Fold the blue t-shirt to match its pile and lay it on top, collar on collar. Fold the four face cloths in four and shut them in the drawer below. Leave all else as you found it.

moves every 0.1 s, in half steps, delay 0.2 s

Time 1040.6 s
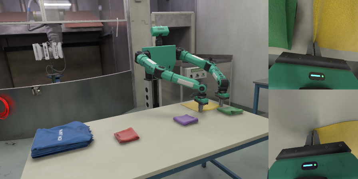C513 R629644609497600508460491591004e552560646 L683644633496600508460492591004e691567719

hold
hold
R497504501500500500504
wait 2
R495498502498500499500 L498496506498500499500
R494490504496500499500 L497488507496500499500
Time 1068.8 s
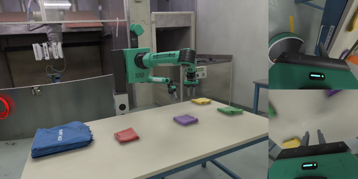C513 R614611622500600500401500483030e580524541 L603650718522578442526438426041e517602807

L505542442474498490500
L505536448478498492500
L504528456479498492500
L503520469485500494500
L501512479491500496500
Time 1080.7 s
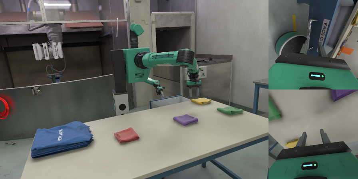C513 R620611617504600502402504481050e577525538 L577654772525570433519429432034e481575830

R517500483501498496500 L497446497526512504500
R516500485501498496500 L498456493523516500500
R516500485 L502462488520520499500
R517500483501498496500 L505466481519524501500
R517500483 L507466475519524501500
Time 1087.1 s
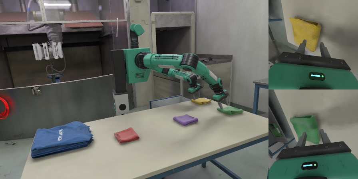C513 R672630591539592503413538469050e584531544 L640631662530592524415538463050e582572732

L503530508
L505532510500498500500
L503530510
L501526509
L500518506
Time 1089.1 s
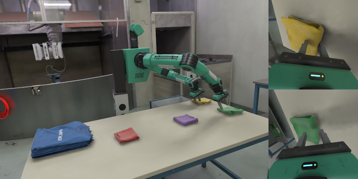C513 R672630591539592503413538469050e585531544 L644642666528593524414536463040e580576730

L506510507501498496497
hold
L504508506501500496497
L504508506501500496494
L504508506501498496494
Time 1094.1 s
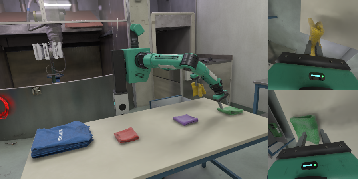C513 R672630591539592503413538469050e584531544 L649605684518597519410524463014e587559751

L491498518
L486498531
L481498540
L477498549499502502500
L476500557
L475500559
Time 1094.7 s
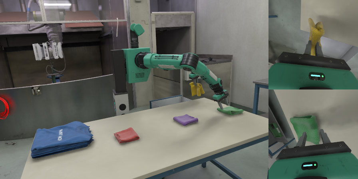C513 R672630591539592503413538469050e584531544 L646605691518596519410524463014e585561760

L475500559e483502556
L477502560499502502500e483500556
L477502560
L477502560
L477502560499500502500
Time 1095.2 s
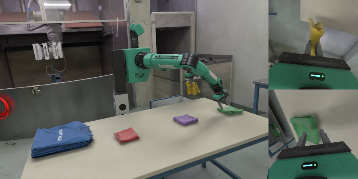C513 R672630591539592503413538469050e584532544 L640605707518597518410523464014e580562777

L477506560
L477506560
L478510558499502502500
L480514559
L483518558
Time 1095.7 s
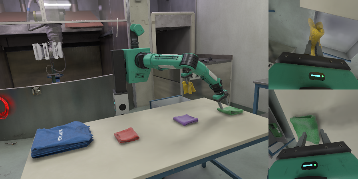C513 R672630591539592503413538469050e584531544 L635607723517597518409523465014e572564791

L483522556
L484528554
L485532552
L485540546e472506528
L488546538
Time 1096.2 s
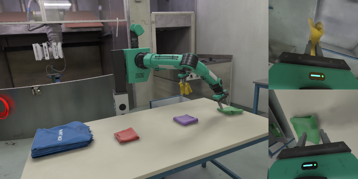C513 R672630591539592503413538469050e584531544 L631614738517597518409522465014e563566802

L492552527
L495556519500500500500
L494558515
L496560511
L495560507501500498500
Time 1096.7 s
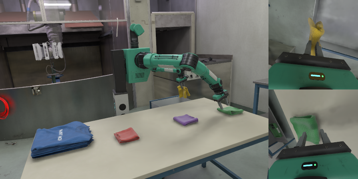C513 R672630591539592503413538469050e584531544 L629628746517597518409522465014e557571805

L494560504501500496500
L491558501502500494500
L488558498503500493500
L483554494502502488500
L474550490505502487500
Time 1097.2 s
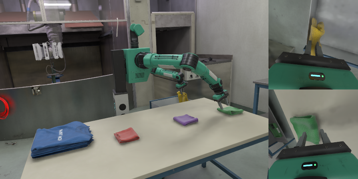C513 R672630591539592503413538469050e584531544 L628644747519596519410525465014e554578803

L464542488506500485500
L458536486506500485500e480522501
L454532485506500483500e480522501
L454532485506500483500e477526498
L454532485506500483500e476528495
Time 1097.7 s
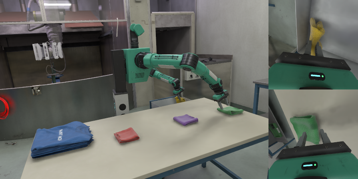C513 R672630591539592503413538469050e584531544 L620657744532592524414538467014e548585803

L454534485506500483504e478528492
L454534485506500483500
L455532483506500485500
L461530485504500489500
L466524487504500491500
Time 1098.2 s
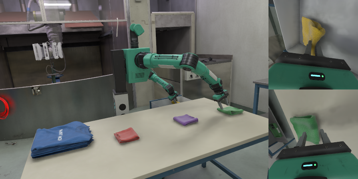C513 R672630591539592503413538469050e584531544 L608666739545585529421553469013e541593801

L475518493503500493500
L482512496502500494500
hold
L496500500
hold
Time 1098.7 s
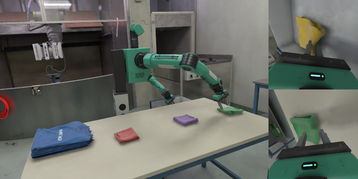C513 R672630591539592503413538469050e584531544 L601672737550581531424558471013e538597800

hold
L498498499499500497529
hold
L497498501500500500500
hold
hold
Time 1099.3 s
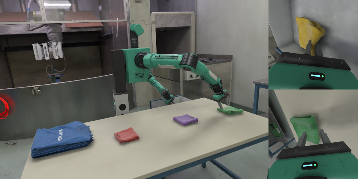C513 R672630591539592503413538469050e584531544 L601672736550581531424558471013e538597800

hold
hold
hold
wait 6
L492496499
L484490496
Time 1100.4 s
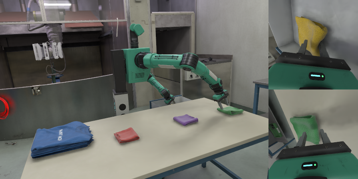C513 R672630591539592503413538469050e584531544 L601672736550581531424559471042e538597800

L473482492499500502500
L466474489498500506500
L464462488496500509500
L466450489493500512500e504482517
L471442491492502514500
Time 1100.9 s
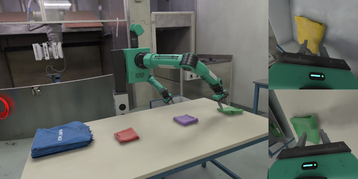C513 R672630591539592503413538469050e584531544 L594666734547583530422555470042e537596801

L476440495492502516500
L483438500491500518500
L489438502489500517500
L492436505490502515500
L493436508490502515500
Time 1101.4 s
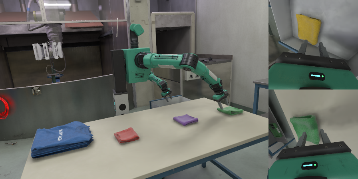C513 R672630591539592503413538469050e584531544 L589650732534591522415540467042e538590807

L496438511490502515500
L496438516488500515500e505460527
L497438518488500515500
L501440520491502514500
L503448520491502512500
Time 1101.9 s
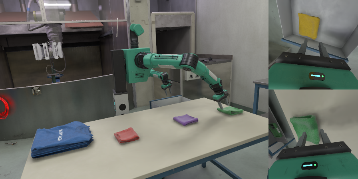C513 R672630591539592503413538469050e584531544 L588633736521597512410524464042e539580814

L506458519492500510500
L503470514495500509500
L502478511496500505500
hold
L499496502
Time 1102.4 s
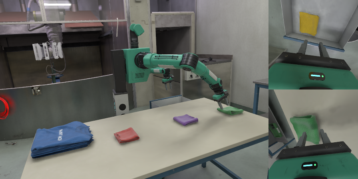C513 R672630591539592503413538469050e584531544 L589623740513599505408514464042e538574819

hold
hold
R499502502
R501508503
R504516506
R508522507
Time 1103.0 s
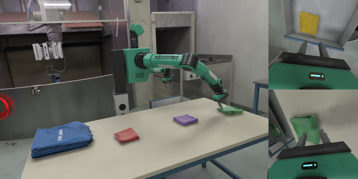C513 R672631591539592503413538469050e585532544 L589623740513599505408514464042e538574819

R512528509
R512532509
R512530509
R508524507
R504516506
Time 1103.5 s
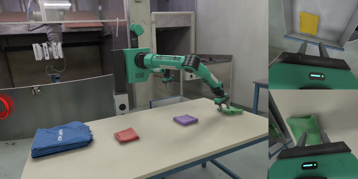C513 R676640593539592503413538469050e590536549 L589623740513599505408514464042e538574819

R503510503
R501510503
hold
hold
hold
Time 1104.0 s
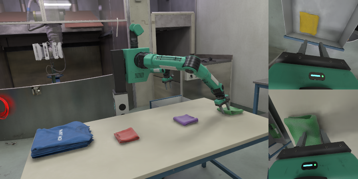C513 R676641594538592503412537469050e591537551 L589623740513599505408514464042e538574819

R509510505501500498497
R514510508501500498496
R520512510
R517512506
R517512506
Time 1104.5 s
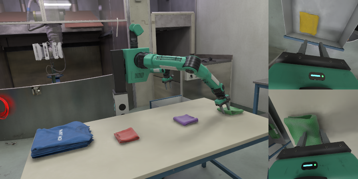C513 R677642594536593502412535469048e593537552 L589622740513599505408514464042e538574819

hold
hold
hold
hold
R515512506504500491494
hold
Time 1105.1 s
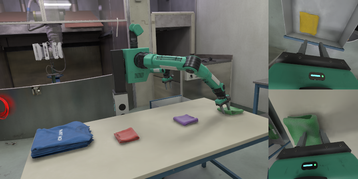C513 R677642594535594502411534468048e593537553 L589622740513599505408514464042e538574819

R515512506502500490494
R510510502501500492494
hold
R506510500502502494494
hold
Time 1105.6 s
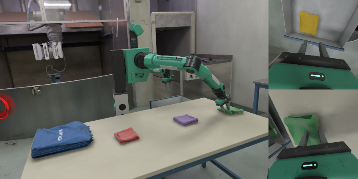C513 R679642595537593502412536468038e593538553 L589623740513599505408514464042e538574819

R504508500501500496494
hold
R503506499500500496494
hold
R501504498501500498494
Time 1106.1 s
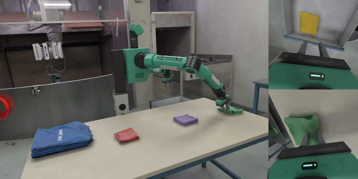C513 R679642595538592503413537469023e593538553 L589623740513599505408514464042e538574819

hold
R498504499500500500494
R496504499
hold
hold
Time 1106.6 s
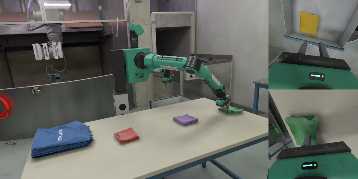C513 R680642595539592504413538469018e593538553 L589623740513599505408514464042e538574819

R497498497499500502494 L496500505499498502500
R499490497 L495502509497494501500
R502478501e505488504 L492504514496490500500
R503466503e505478504 L490504522493486502500
R506454507497500501494e505480504 L487504529492480503500
R507446509 L485506533490478505500
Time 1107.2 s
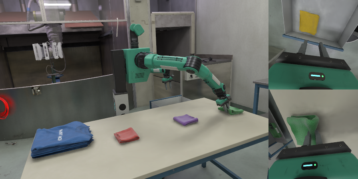C513 R681640595539592504413538468016e593535553 L588623742512599503410512459042e534573821

R508446512499500502500 L484508530490478505500
R511446511499500504500 L486508531490476503500
R511450515498500506500 L485508533490476503500
R513448518498500506500 L485506533490478505500
R508450518498500506500 L486506531490478505500
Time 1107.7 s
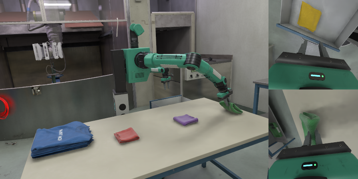C513 R684626598537593502412535468015e594530553 L585625750508600496420505440042e523571827

R505450521498500506500 L486508531490478503500
R497452525 L486506531490476503500
R491452529499500504500 L484506532490476505500
R488458532499500504500e510474514 L484506532490478505500
R487460536499498504500e513476518 L486506531490478503500
